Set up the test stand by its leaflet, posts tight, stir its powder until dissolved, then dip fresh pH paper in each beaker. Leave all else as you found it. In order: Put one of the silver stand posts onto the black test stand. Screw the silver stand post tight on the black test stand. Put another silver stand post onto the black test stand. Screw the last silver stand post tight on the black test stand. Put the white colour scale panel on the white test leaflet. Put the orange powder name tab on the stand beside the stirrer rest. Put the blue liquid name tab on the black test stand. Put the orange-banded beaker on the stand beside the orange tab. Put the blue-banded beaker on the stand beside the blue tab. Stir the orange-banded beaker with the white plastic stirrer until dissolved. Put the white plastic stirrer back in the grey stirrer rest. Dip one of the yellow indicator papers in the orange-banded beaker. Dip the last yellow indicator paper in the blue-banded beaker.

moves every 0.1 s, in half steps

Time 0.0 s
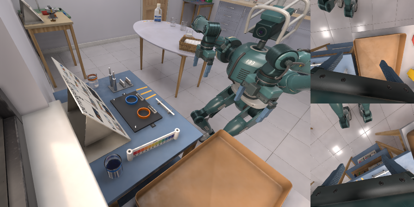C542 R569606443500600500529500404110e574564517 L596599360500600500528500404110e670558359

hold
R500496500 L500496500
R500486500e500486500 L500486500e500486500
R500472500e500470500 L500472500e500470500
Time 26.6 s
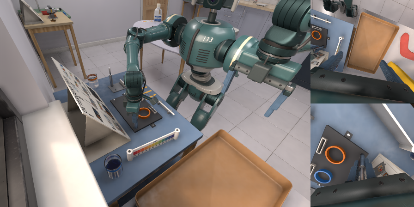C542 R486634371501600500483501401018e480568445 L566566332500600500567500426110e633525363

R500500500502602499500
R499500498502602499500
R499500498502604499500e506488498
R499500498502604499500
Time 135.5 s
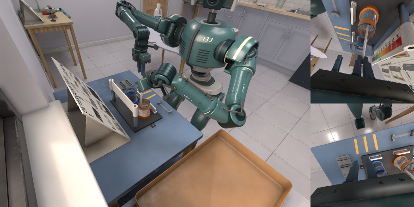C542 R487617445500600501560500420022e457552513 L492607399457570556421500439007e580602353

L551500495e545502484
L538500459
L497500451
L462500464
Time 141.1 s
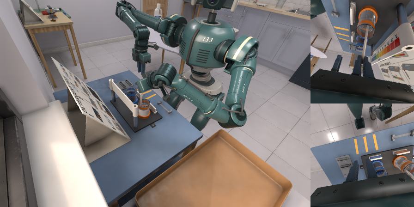C542 R488616445500600501560500420022e457552513 L491607398457570556421500439007e580602353

L532500509
hold
hold
hold
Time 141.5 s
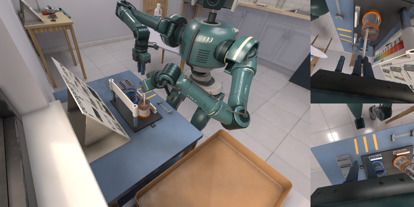C542 R488616445500600501560500420022e457552513 L494607399457570557420500439007e583603352

hold
L518498484
L530500468e535492485
L502500460
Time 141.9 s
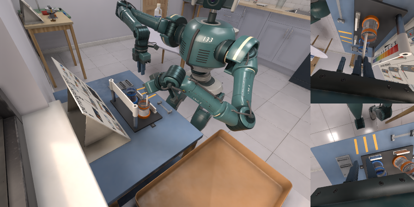C542 R488616445500600501560500420022e457552513 L498607394456570556421500439007e587602351

L463500467
L449500505
L462500539
L502500547
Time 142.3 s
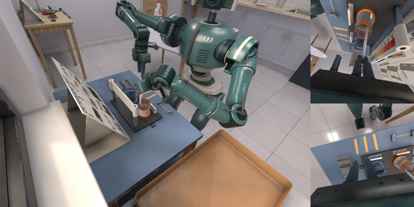C542 R488616445500600501560500420022e457552513 L489606397457570557420500440007e580601353

L538500536
L549500497
L538500461
L499500450
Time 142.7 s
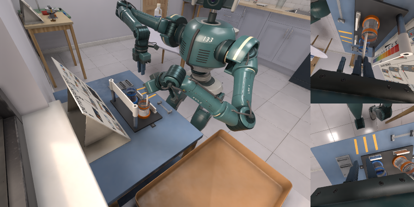C542 R488616445500600501560500420022e457552513 L498607394456570557421500439007e587602351

L462500464
L449500505
L462500539
L502500547
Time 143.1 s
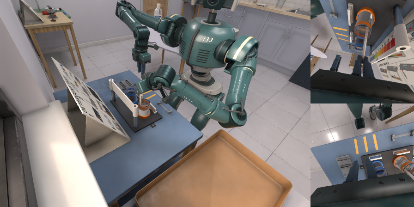C542 R488616445500600501560500420022e457552513 L489606397457570557420500440007e580601353

L538500536
L549500497
L538500461
L499500450
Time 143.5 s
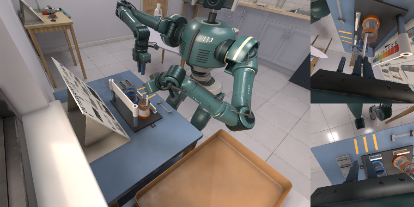C542 R488616445500600501560500420022e457552513 L498607394456570557421500439007e587603351

L462500464
L449500505
L462500541
L502500547e494500502
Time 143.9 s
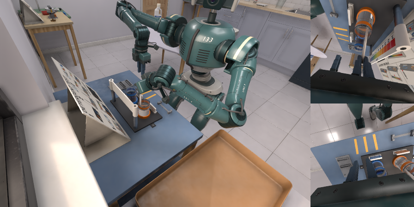C542 R488616445500600501560500420022e457552513 L489607397457570557420500440007e579601353

L538498536
L551500497
L538500461
L497500451
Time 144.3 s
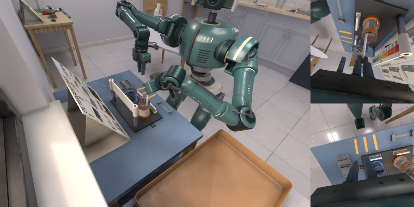C542 R488616445500600501560500420022e457552513 L498607394456570557421500439007e587602351

L461500462
L451500503
L462500541
L501500550
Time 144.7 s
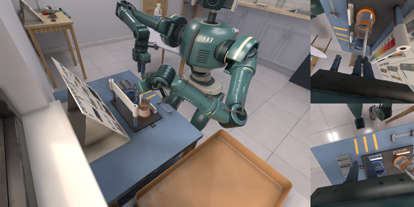C542 R488616445500600501560500420022e457552513 L489606397457570557420500440007e580601353

L538500536
L551500497
L538500461
L497500451
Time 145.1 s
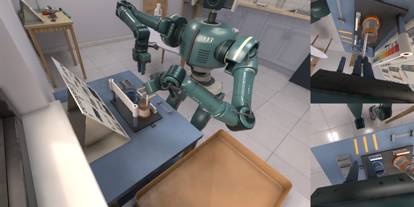C542 R488616445500600501560500420022e457552513 L498607394456570557421500439007e587603351

L462502464
L451500503
L464500538
L503500549
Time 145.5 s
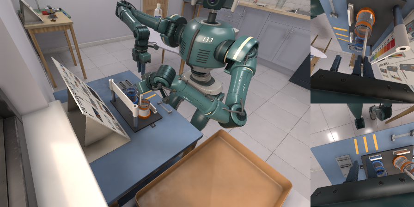C542 R488616445500600501560500420022e457552513 L490607397457570557420500440007e580601353

L538498536
L549500497e545502484
L536500462
L497500451
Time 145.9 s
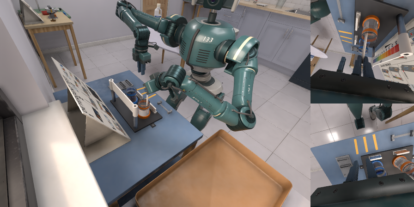C542 R488616445500600501560500420022e457552513 L498607394456570557421500439007e587602351

L462500464
L451500503
L462500539
L503500549
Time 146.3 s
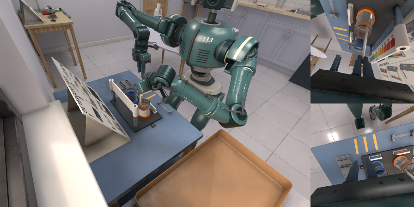C542 R488616445500600501560500420022e457552513 L489607397457570557420500440007e580601353

L538498536
L549500497
L538500461
L499500450
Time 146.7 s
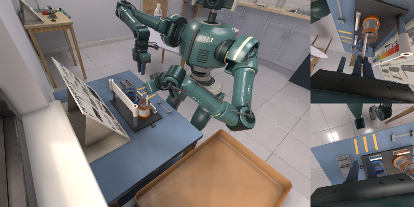C542 R488616445500600501560500420022e457552513 L498606394456570557421500439007e587602351

L462500464
L449500503
L462500539
L503500549
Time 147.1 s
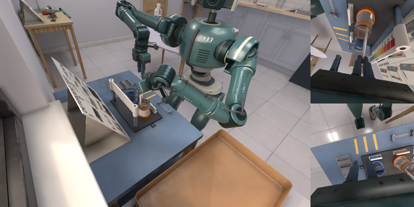C542 R488616445500600501560500420022e457552513 L489606397457570557420500440007e580601353

L538500536
L549500497
L539500463
L500500458
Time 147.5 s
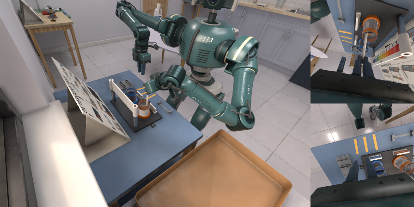C542 R488616445500600501560500420022e457552513 L498607394456570557421500439007e587603351

L466500473
L470500490
L489500497
L499500498
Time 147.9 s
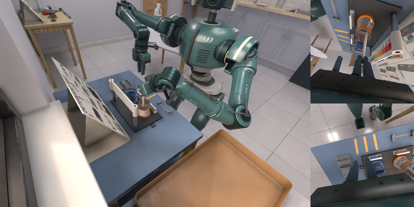C542 R488616445500600501560500420022e457552513 L493606392457570557420500439007e583602352

hold
hold
hold
hold
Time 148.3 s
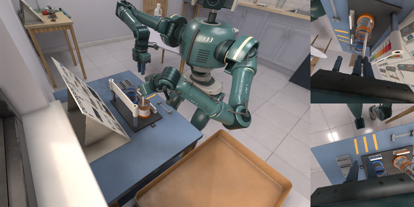C542 R488616445500600501560500420022e457552513 L493607392457570557420500439007e583602352

hold
L482500516e482492503
L470500532
L498500540
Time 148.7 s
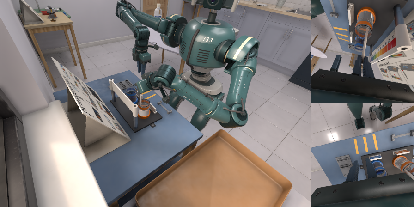C542 R488616445500600501560500420022e457552513 L489607397457570557420500439007e580601353

L537500533
L551498497
L538498461
L497500451
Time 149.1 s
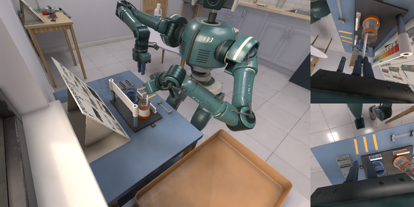C542 R488616445500600501560500420022e457552513 L498606394456570557421500439007e587602351

L462502464
L449500505
L462500539
L502500547
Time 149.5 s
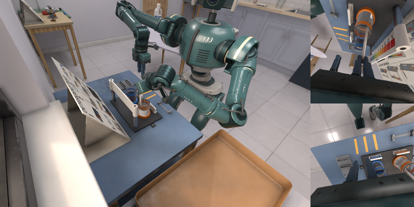C542 R488616445500600501560500420022e457552513 L489607397457570557420500440007e580601353

L538498536
L549500497
L538500461
L499500450
